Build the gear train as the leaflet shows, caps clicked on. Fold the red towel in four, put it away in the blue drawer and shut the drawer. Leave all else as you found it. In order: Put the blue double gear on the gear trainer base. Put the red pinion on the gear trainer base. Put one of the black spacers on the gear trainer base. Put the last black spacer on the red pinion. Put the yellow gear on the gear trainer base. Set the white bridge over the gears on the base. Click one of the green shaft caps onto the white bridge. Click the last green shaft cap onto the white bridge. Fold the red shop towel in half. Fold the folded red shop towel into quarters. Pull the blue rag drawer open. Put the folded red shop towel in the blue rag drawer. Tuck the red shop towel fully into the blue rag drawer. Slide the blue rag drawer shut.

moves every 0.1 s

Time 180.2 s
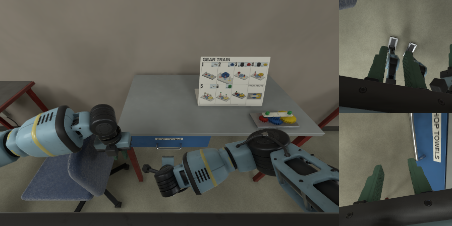C545 R498659326500579561499439579040e566582300 L450626318500600500600500509026e382571283 E500545

hold
hold
R500500499
hold
hold
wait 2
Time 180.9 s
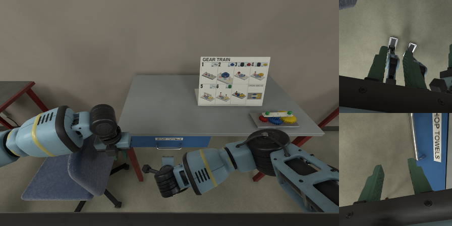C545 R498659326500579561499439579040e566582300 L450626318500600500600500509026e382571283 E500545

hold
hold
hold
hold
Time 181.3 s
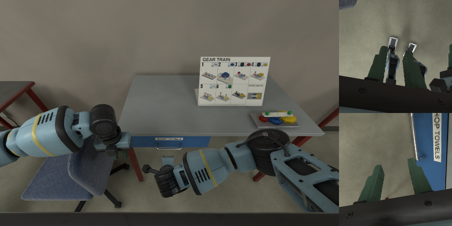C545 R498659326500579561499439579040e566582300 L450626318500600500600500509026e382571283 E500545

done
